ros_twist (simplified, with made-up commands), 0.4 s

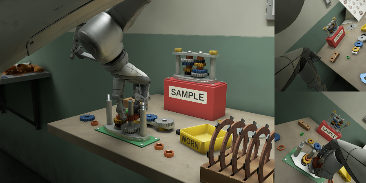R 520 156 67, 0 0 -100, 92 38 0, 38, tips 14 23 134, 26 77 136, 7 77 135, -11 46 60. L 501 480 189, 0 0 -100, -100 0 0, 104, tips 9 10 133, 25 -112 135, 6 -113 135, -11 -113 131. Camera 236 -559 303, 38 90 -23, 92 -39 -1

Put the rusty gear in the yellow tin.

right_twist: {linear: {x: -0.001, y: -0.001, z: 0.016}, angular: {x: 0.00, y: 0.00, z: 0.00}}
right_gripper: {position: 0.023}
right_thumb: {thumb_x: 0.000, thumb_y: -0.002, thumb_z: 0.000}
right_index: {index_x: 0.000, index_y: 0.000, index_z: 0.000}
right_middle: {middle_x: 0.000, middle_y: 0.000, middle_z: 0.000}
right_ring: {ring_x: 0.000, ring_y: 0.000, ring_z: 0.000}
left_twist: {linear: {x: 0.000, y: 0.000, z: 0.000}, angular: {x: 0.00, y: 0.00, z: 0.00}}
left_gripper: {position: 0.104}
left_thumb: {thumb_x: 0.000, thumb_y: 0.000, thumb_z: 0.000}
left_index: {index_x: 0.000, index_y: 0.000, index_z: 0.000}
left_middle: {middle_x: 0.000, middle_y: 0.000, middle_z: 0.000}
left_ring: {ring_x: 0.000, ring_y: 0.000, ring_z: 0.000}
